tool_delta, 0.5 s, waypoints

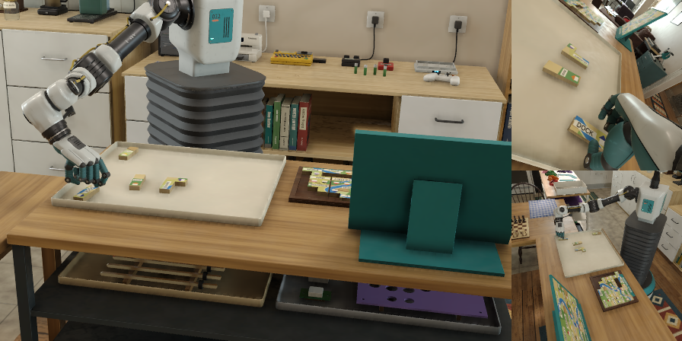R -401 679 1659, 1 100 0, 96 -1 -28, 23, tips 16 21 106, 17 73 107, 6 44 74, -10 40 66, -22 39 59. Base. Camera 708, 1 35 94, 100 -3 0

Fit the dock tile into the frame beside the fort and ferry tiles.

R499499520500500500499t501500500m500499499r500500499l500499500
